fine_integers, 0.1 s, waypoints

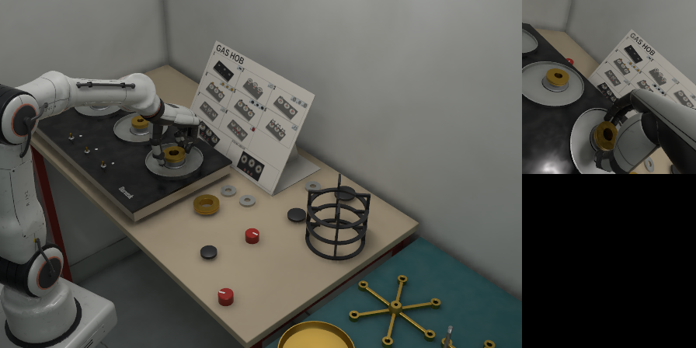R 615 23 91, -2 0 -100, 99 -14 -2, 66, tips 21 23 176, 34 110 178, 9 110 178, -14 56 90, -31 55 81. Base. Camera -591 -940 1187, 69 39 -61, 49 -87 0
61491,2276,9123,-23608,-20522,155,6569,2123,2327,17633,3384,11015,17802,922,11038,17783,-1401,5649,8986,-3060,5526,8111,0,0,0

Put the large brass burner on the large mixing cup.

61493,2275,9126,-23746,-20389,182,6685,2123,2229,17633,3379,10983,17804,918,11050,17781,-1382,5714,9344,-3025,5579,8493,-10,-8,1
